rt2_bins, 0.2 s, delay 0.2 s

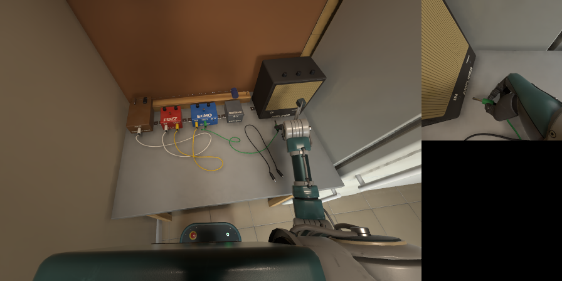R 552 -336 50, 62 31 -72, -1 -91 -40, 1, tips 15 36 124, 16 58 126, 7 45 63, -10 43 56, -22 42 51. Base. Head -1 59. Camera 120 -5 669, 51 -1 -86, -2 -100 0

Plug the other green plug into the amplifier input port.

0 131 128 128 129 128 132 254 128 127 129 128 129 129 128 128 128 128 128 128 128 128 128 128 128 128 128 128
